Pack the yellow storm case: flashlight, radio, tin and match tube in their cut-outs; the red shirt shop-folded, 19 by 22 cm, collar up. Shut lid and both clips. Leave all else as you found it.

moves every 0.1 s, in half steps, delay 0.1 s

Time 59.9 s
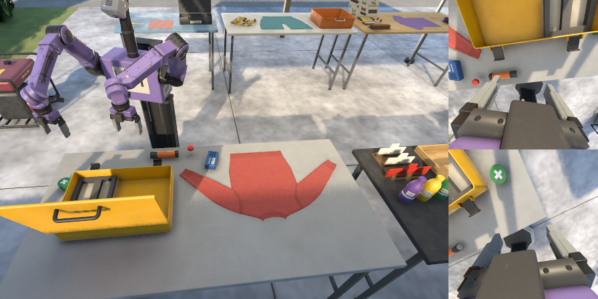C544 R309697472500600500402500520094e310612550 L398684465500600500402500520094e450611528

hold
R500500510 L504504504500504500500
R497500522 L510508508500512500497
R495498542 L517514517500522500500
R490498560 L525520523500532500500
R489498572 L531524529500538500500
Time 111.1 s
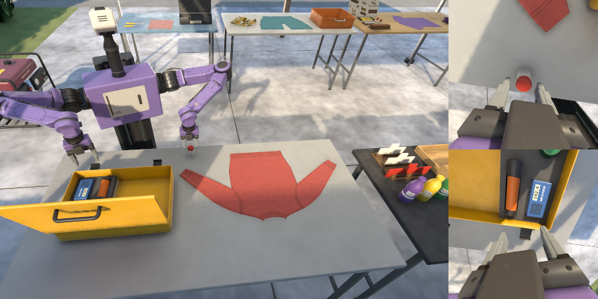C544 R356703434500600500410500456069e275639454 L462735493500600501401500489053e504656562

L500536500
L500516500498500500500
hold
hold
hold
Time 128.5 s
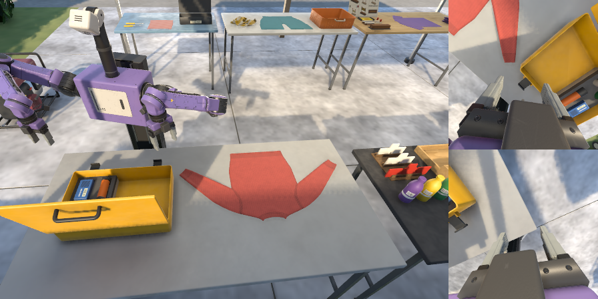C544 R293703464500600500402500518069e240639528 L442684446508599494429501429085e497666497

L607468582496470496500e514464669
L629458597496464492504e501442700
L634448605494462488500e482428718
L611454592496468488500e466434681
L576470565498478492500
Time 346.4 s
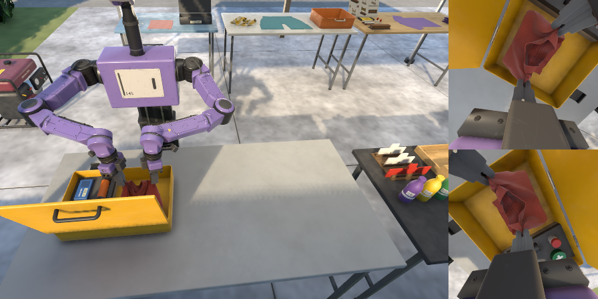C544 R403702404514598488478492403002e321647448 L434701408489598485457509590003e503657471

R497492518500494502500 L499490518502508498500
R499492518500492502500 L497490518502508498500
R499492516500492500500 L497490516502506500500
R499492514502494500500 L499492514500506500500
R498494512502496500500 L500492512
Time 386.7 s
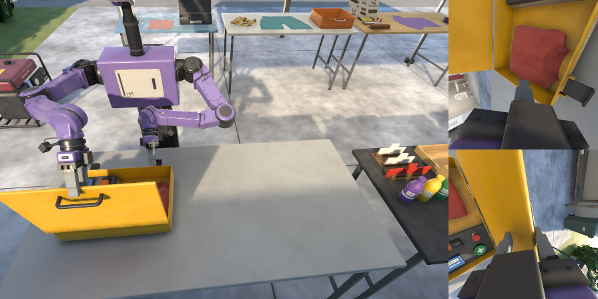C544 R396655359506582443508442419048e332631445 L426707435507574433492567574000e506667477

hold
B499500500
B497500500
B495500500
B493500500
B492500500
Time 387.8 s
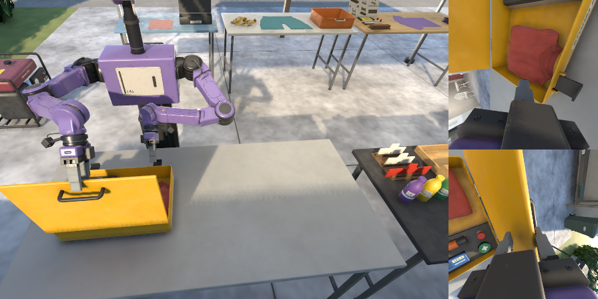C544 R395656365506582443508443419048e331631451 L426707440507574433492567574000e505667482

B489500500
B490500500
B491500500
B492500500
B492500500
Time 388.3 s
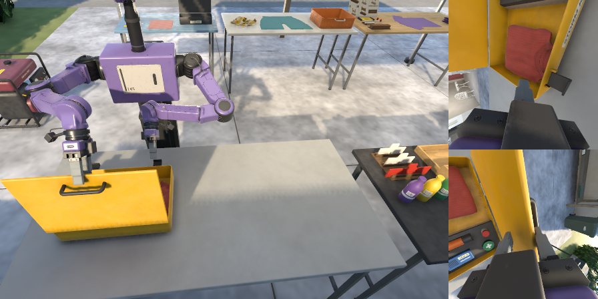C544 R395655371506582443508442419048e331631456 L425707446507574433492567574000e505667488

B494500500
B496500500
B498500500
hold
B499500500
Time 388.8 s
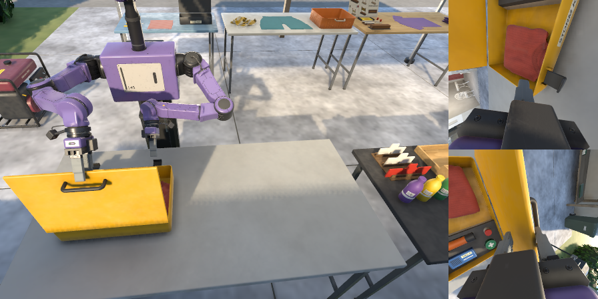C544 R394655373506582443508442419048e330631459 L425707449507574433492567574000e504667490

B497500500
B495500500
B494500500
B493500500
B492500500
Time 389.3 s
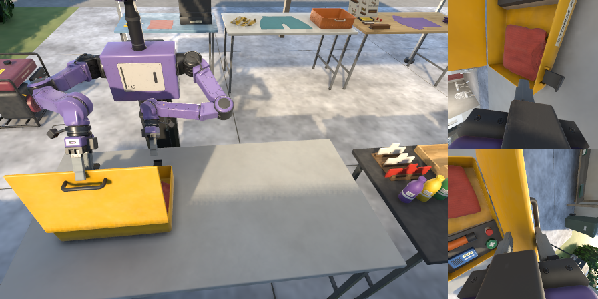C544 R394655375506582443508443419048e330631460 L425707450507574433492567574000e504667492

B491500500
B490500500
B489500500
B489500500
B489500500
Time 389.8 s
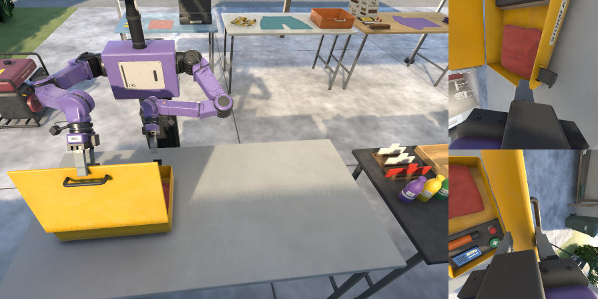C544 R394656380506582443508443418048e330631465 L424707455507574433492567574000e504667497

B490500500
B490500500
B491500500
B492500500
B494500500
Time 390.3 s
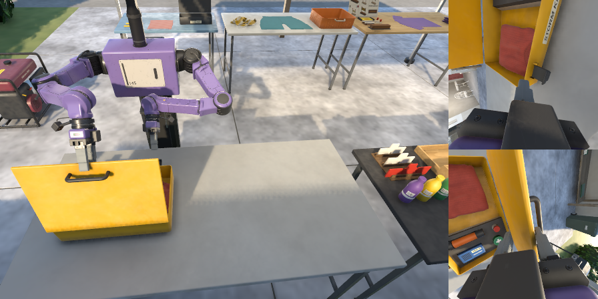C544 R393656385506582443508443418048e329632470 L423707460507574433492567574000e503667502

B496500500
B497500500
hold
B498500500
B497500500
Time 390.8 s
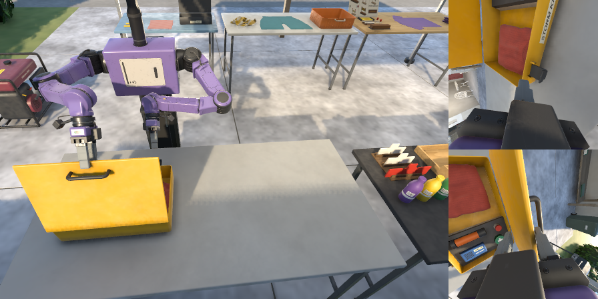C544 R393656387506582443508443418048e329632472 L423707462507574433492567574000e503667504

B495500500
B493500500
B491500500
B490500500
B490500500
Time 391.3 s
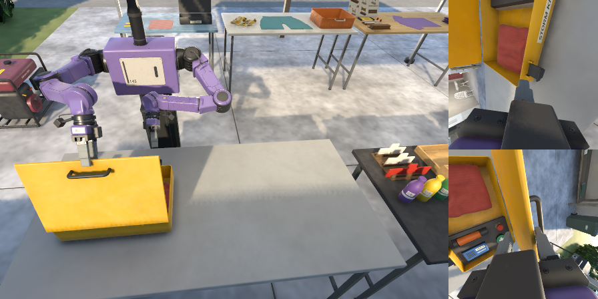C544 R392656390506582443508443418048e328632475 L423707465507574434492567574000e502667507

B491500500
B492500500
B494500500
hold
hold
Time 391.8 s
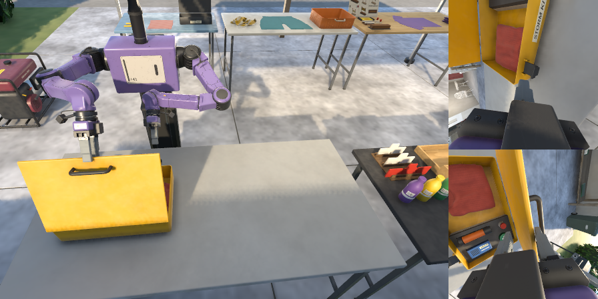C544 R392656394506582443508443418047e328632480 L422707469507574433492567574000e502667511

hold
hold
hold
hold
R502500498498500500495
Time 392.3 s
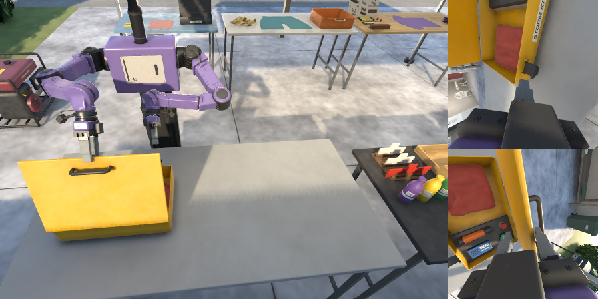C544 R392656394506582443508443418047e328632480 L422707469507574434492567574000e502667511

R502502494496500500489
R502506504494500500500
R499512520492500500494
R497514534492500500500
R495518538492500500494
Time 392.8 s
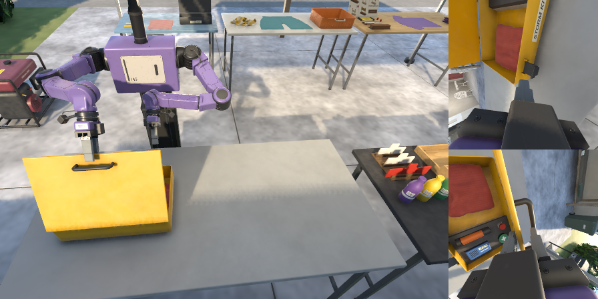C544 R392656394506581441508441420031e326632480 L422707469507574434492567574000e502667511

R495518538492500498500
R495520536492500500500e464516509
R497522538492500500500
R497522540492500500500
R497524542492500500500
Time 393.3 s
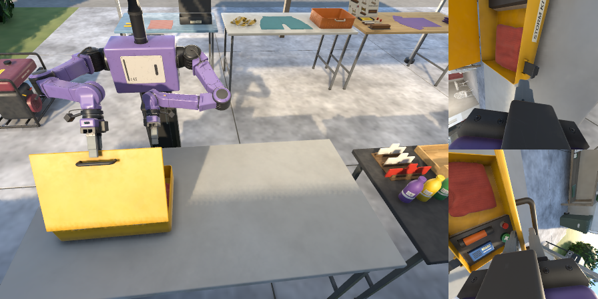C544 R391661403506576436508435424025e318634482 L422707469507574433492567574000e502667511

R495526542492500498500
R497528542492500500500
R497530540492500500500e472518511
R497530540492500500500
R497532538492500500500
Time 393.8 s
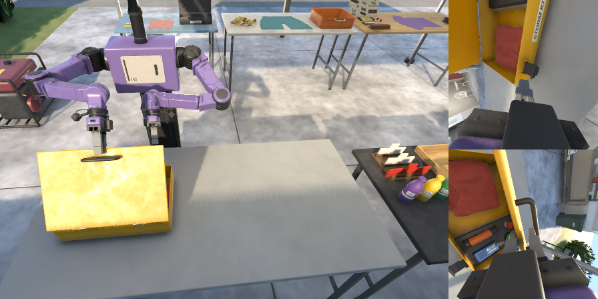C544 R390666411507572431508431428025e311637484 L422707469507574433492567574000e502667511

R495532538492500500500
R495532536492500500500
R495534534492500498500
R497536534492500498500
R497538534492500498500e486526509
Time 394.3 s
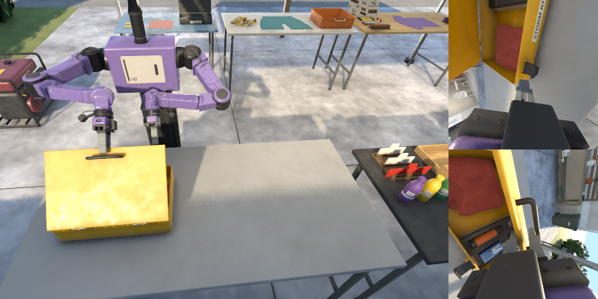C544 R389673419507568427507426433025e306640487 L422707469507574433492567574000e502667511

R497538532492500500500
R497538530492500500500
R497538530492500500500
R497540528492500500500
R497542528492500500500
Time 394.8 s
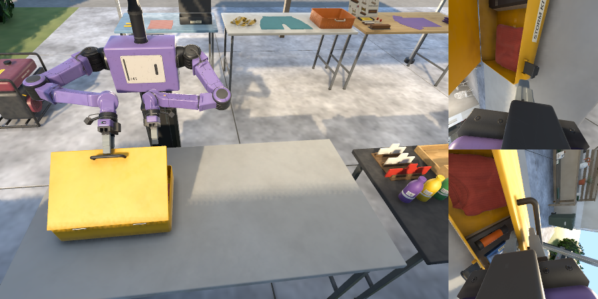C544 R389680425508563423506423437025e303645489 L422707469507574433492567574000e502667511

R497542526492500500500
R497540524492500500500
R497536520494500500500
R499528516494500498500e496524506
Re496516504
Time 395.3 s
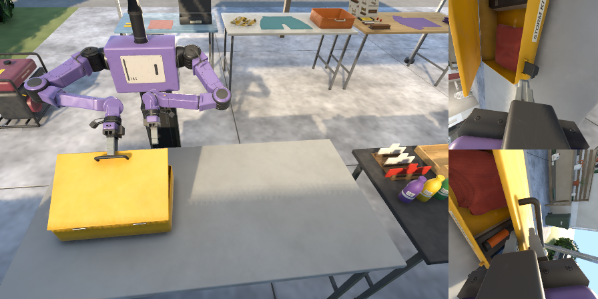C544 R388690431508558419506419442025e301649490 L422707469507574433492567574000e502667511

hold
hold
hold
R500506504
R500514508
R498526514
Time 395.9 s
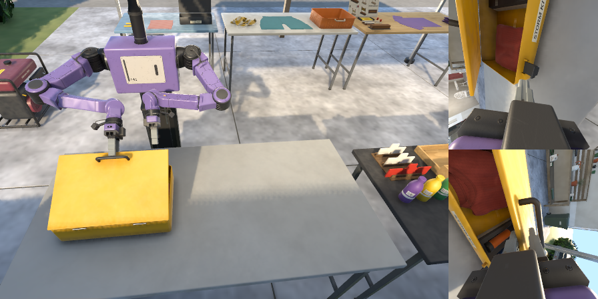C544 R388692433509557418506418443025e301651490 L422707469507574433492567574000e502668511

R497534518
R497542520502500500500
R497546520
R499546518
R499546516504500502500e502522504
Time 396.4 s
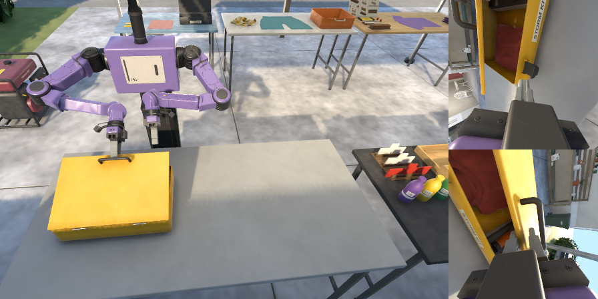C544 R387699436509558419506418443025e301653491 L422707469507574433492567574000e502668511

R499546514
R499544514506500500500
R499544514506500500500
R498540512506500500500
R498538510506500500500
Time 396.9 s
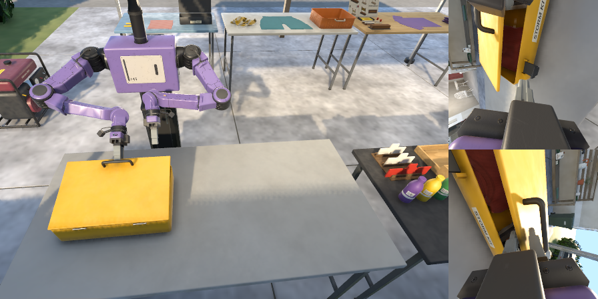C544 R387709439508560420506420440025e301657492 L422707469507574433492567574000e502667511

R498536508506500500500
R500532506506500500500
R500528506506500500500
R500522504
R500516504
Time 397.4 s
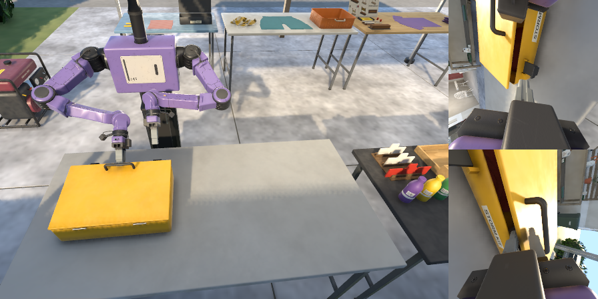C544 R387716440508563423506422437025e302659492 L422707469507574433492567574000e502667511

R500508504
hold
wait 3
R500500502
R500502504
R500504504e498510504
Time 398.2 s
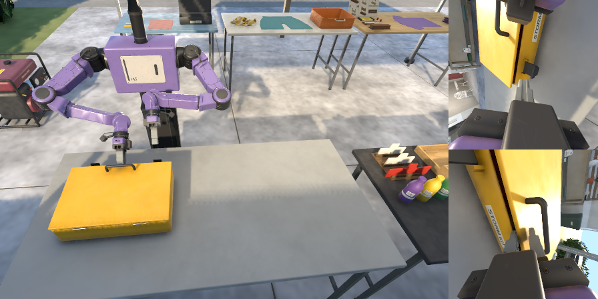C544 R387719441508564424506423436025e302660492 L422707469507574433492567574000e502667511

R500504506
R500504504
R500502504
R500502504
R500502506
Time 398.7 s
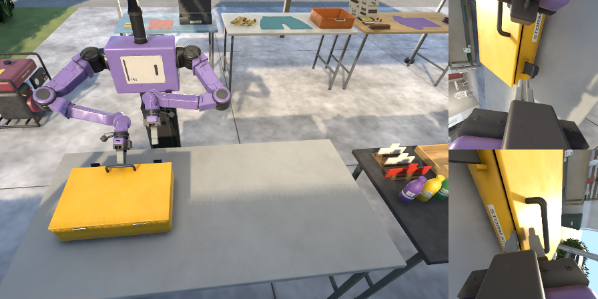C544 R387720442508564424506423436025e302661492 L422707469507574434492567574000e502667511

R500502506
R500502506
R500502504
R500502506
R500502506
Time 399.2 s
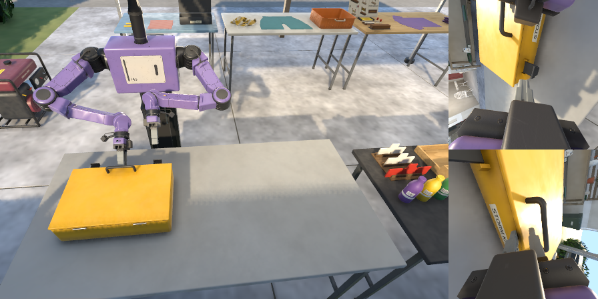C544 R387721443508564424506423436025e302661492 L422707469507574433492567574000e502667511

R500502506
R498502508
R498502508
hold
hold
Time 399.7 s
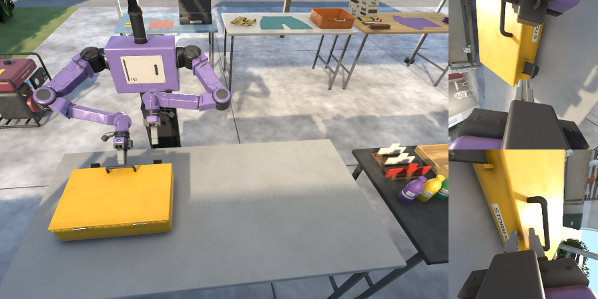C544 R387721444508564424506423436024e302662493 L422707469507574433492567574000e502667511

hold
R500488508504500502500 L500508502498500500500
R499478514508500502500 L500518502
R501462520512500502500 L500530504496500500500
R503454520518500501495 L500538504494500500500
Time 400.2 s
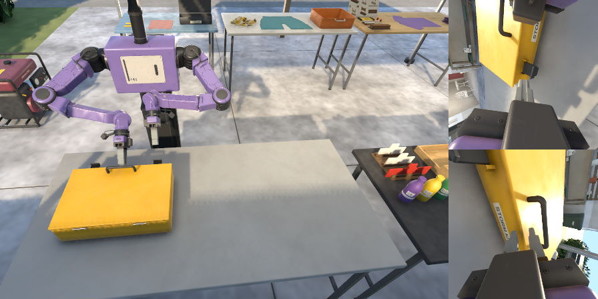C544 R386720446508565425507424435024e302661493 L422708470507574433492567573000e502668512

R510446506524500501500 L500542506492500500500
R516446491532498501495e509464484 L500544506492500500500e498520510
R521446479536498503500e519464481 L500544506492500500500e498520510
R523450475536498501495 L500546506494500500500e498520510
R527464469536498501500 L502546504494502500500e496516508
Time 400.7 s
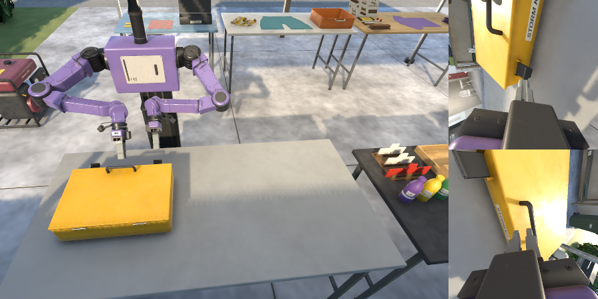C544 R388709446507578438508438422014e302654490 L422717471508570429492571570000e501671513

R529480461536498501500 L500546502494502500500
R532492451534498501500 L502544498494500500500
R534498447534498499491 L502544494494500500500
R534500447534498499500 L500544492
R534502449532500499500 L500546492496500498500
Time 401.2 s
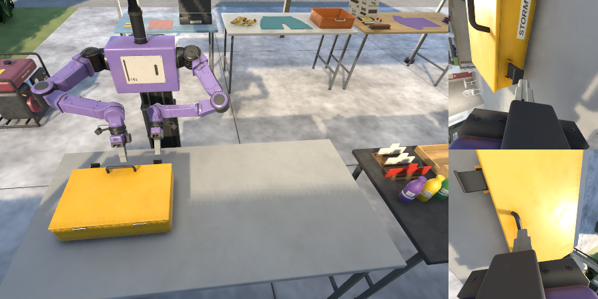C544 R395705436507592462510462408000e311650485 L422728470508567426492574566000e500674514

R530512457528500499500 L500546494496500500500
R525530465524500499500e555518486 L500544492494500500500e490514504
R519546471520498499500e548528492 L503538484e492510502
R517556475516498499500e544532496 L503530474e492504498
R513552478512500498500e534526499 L503522470
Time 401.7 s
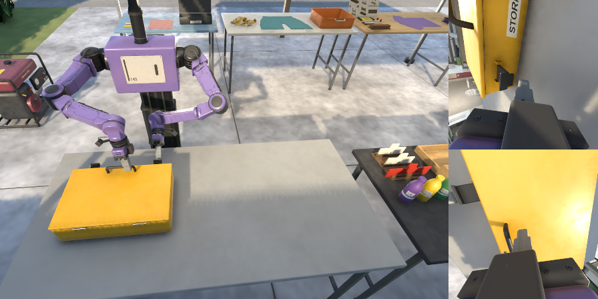C544 R401710428508598482511481402000e324651481 L423737468508564424493577564000e498677514

R511542484508500498500e530524499 L503516474
R506524490e516514501 L501510484
R502512496502500500500
R500502500
L500498500
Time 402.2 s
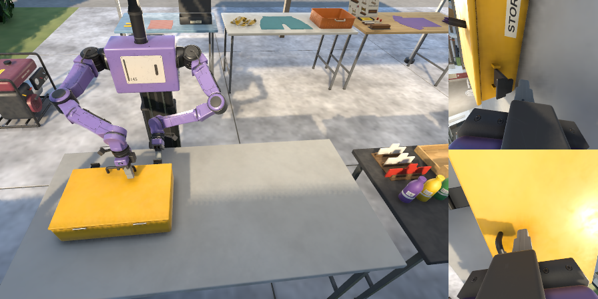C544 R403717425508599487511486402000e329655481 L423740464508564424493577564000e497676513

hold
hold
R500502500
R500506500
R500510498
R502512498
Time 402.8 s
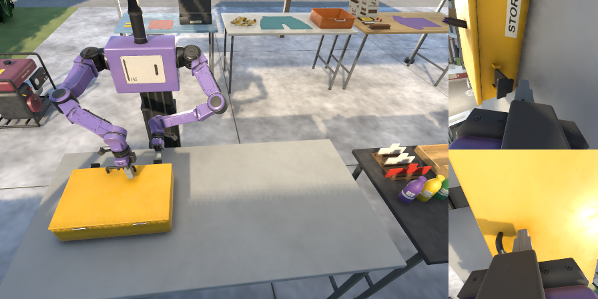C544 R403717425508599487510486402000e330655480 L423740464508564424493577564000e497676513

R502514498
R502514498
R500512498
R500512498
R500512500
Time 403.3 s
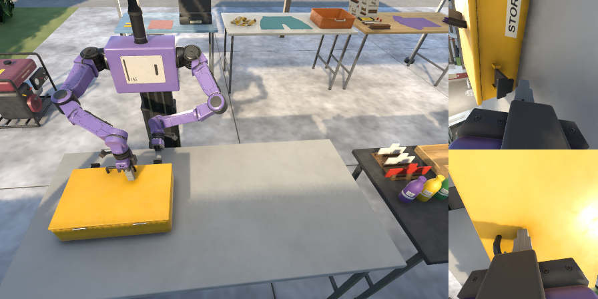C544 R403720425508599487510486402000e331656481 L423740464508564424493577564000e497676513

R502514500
R500500500
hold
hold
hold
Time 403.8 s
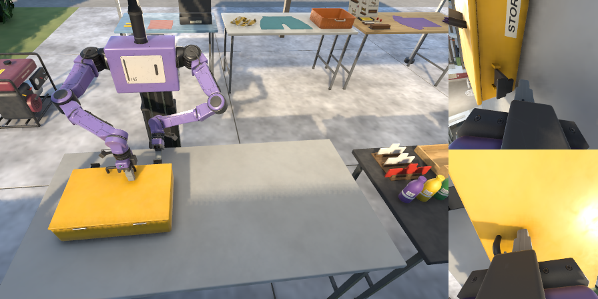C544 R403720425508599487511486402000e331656481 L423740464508564424493577564000e497676513

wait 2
R500502500
R500506500
R502512500
R502516500
R502518498
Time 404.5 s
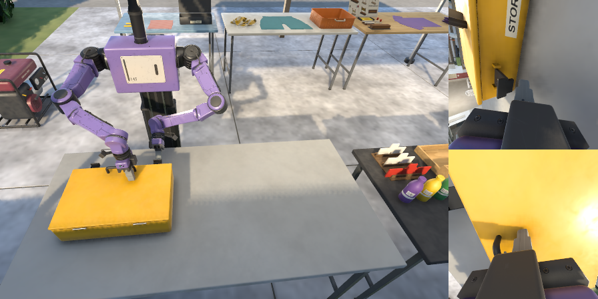C544 R403720425508599486511486402000e331656481 L423739464508564424493577564000e497676513

hold
R502520498
R502522498
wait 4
L500502494
L502500490
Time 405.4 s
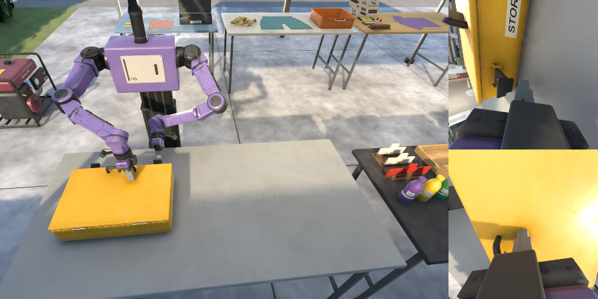C544 R403720425507599486511485402000e331656480 L423739464508564424493577564000e497676513

L503500484
L503500482
L503500480
L503500482
L503500480
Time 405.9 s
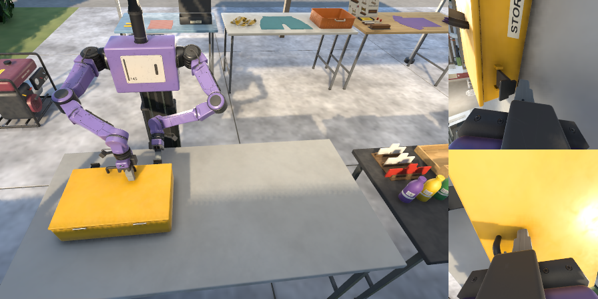C544 R403720425507599486511485402000e331656480 L423739462508564424493577564000e497675512

L503498484
L500496490
L500490492
L500488494502500500500
L500486494
